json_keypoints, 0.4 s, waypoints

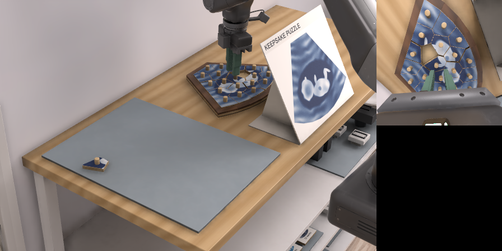R 673 -206 56, 0 0 -100, -93 38 0, 23. Base. Camera -273 1090 874, 55 -64 -53, -76 -65 1
{"arm": {"points": [672.8, -206.2, 175.8, 693.0, -214.4, 55.8, 653.5, -198.3, 55.7]}, "base": [0.0, 0.0, 0.000]}

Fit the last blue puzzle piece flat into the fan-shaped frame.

{"arm": {"points": [670.2, -47.7, 185.7, 695.9, -61.5, 65.8, 645.1, -34.8, 65.6]}, "base": [0.1, -0.1, 0.000]}
